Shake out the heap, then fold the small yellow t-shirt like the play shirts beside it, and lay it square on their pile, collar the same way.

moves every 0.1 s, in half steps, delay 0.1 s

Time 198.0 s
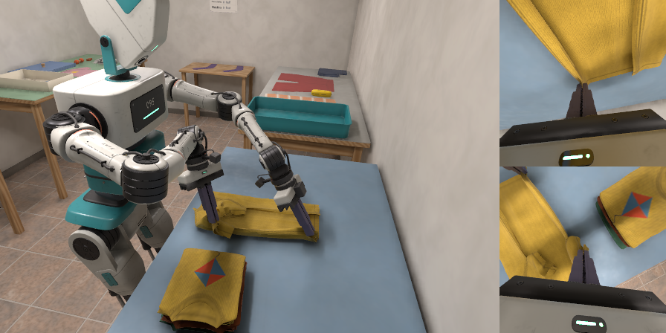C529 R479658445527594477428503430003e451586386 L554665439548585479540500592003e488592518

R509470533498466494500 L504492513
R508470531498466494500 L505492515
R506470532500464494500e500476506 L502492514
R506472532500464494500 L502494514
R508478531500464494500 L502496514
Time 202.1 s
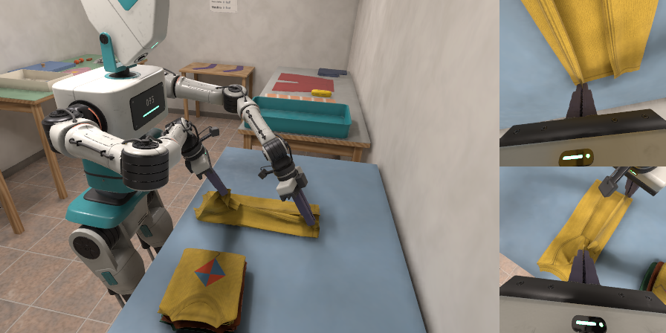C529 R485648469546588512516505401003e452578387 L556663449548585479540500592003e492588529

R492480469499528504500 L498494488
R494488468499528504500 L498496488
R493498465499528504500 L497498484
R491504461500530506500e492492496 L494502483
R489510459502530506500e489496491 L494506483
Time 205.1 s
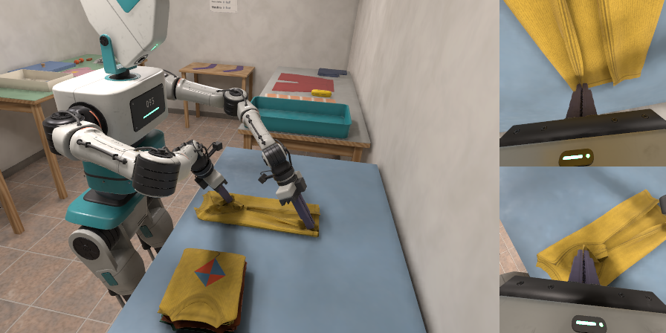C529 R489668485541585532561501421003e455586392 L557670452549585479540500592003e493592532

R504504520499486498500
R500502506 L501502502
Le500494500
hold
hold
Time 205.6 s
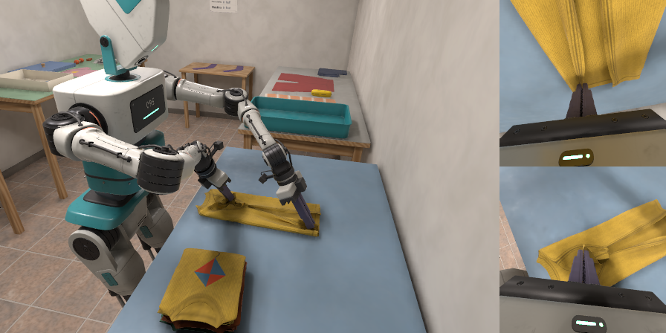C529 R490668489540585536567500426003e457586394 L557670453549585479540500592003e493592532

hold
R502502506 L500502500
R503504510500498500500 L500504500
R503504510 L500506500
R502504508500500500510 L500504500500500500510
R501502508500500500506 L500502500500500500506
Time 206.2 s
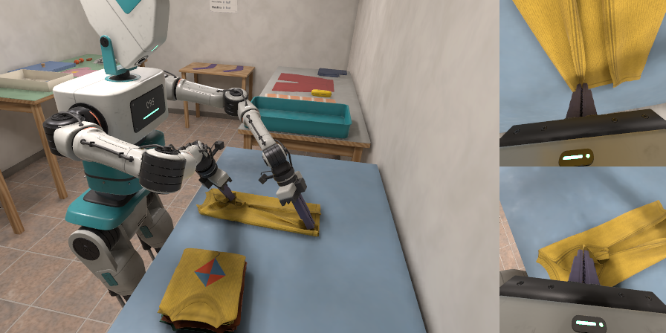C529 R490669490539585536568500426003e458586395 L557671453549585479540500592003e493592532

R501500508500500500511 L501500502500500500513
R498500507 L501500504
R497500505500500500508 L502500506500500500510
R495498504 L502498508
R495498504500500500514 L503498510500500500518
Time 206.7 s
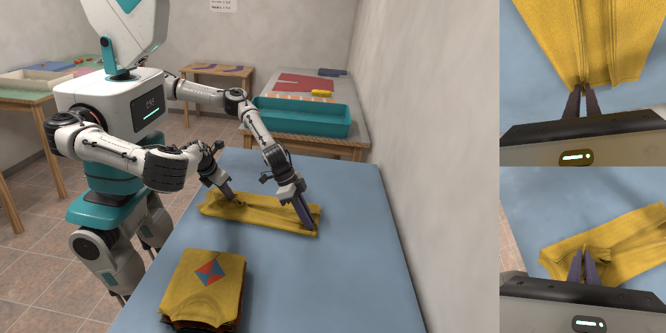C529 R490669492539585536567500426014e459587397 L558671453549585479540500592013e493592533

R495498504 L503498510
R492494502500500500503 L502496508500500500517
R490478501 L499476509
R489460499500500500503 L492456513500500500503
R488448495 L487444517
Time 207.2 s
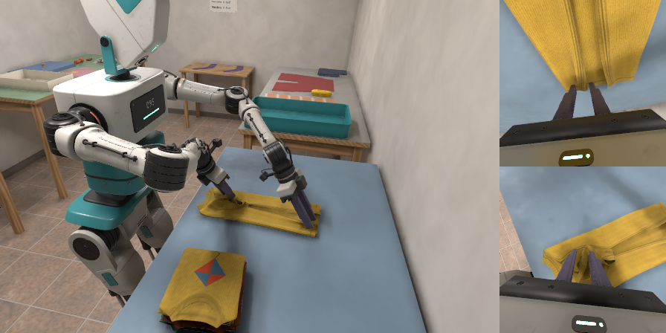C529 R488667493539585536568500426031e459586397 L558669456549585479540500592033e494591536

R487450494e493462492 L484446516
R491470497e496472495 L489466510e503474516
R497490499
hold
hold
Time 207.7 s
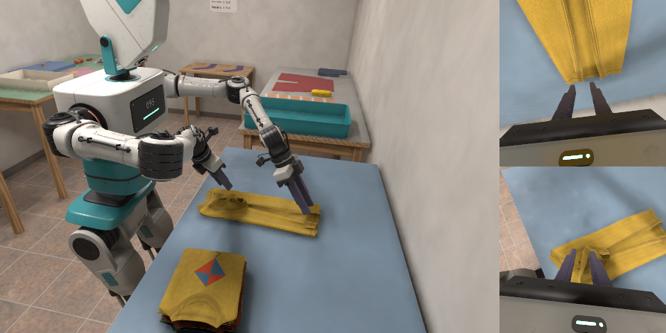C529 R486657492539585535567500426034e458579396 L555658459549584479540500592036e495584542

R496496493496492501500 L481490525496490508500
R493490485494486502503 L458482552492478515500
R491488486493484504500 L451478562492474515500
R491492484491482505500 L450484560492474515503
R491492484492482502500 L452486558493474517500
